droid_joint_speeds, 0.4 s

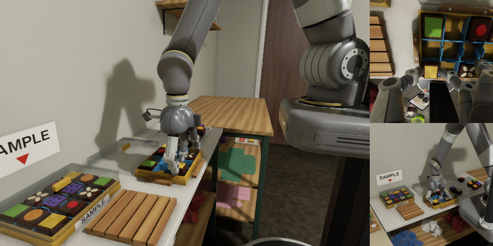R joints -28 25 -7 129 -5 31 100, 439 138 52, 0 -3 -100, 2 -100 3, 34, tips 0 -31 176, 30 106 170, 0 26 177, -30 110 169. Torso joints 706. Camera 241 657 336, 31 -91 -28, -95 -32 0

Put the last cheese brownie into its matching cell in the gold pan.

[-0.01, 0.01, 0.00, 0.01, 0.01, -0.02, 0.01, 0.76, 0.000, -0.013, 0.002, 0.000, 0.000, 0.000, 0.000, 0.017, 0.004, 0.000, -0.008, 0.009, 0.000]
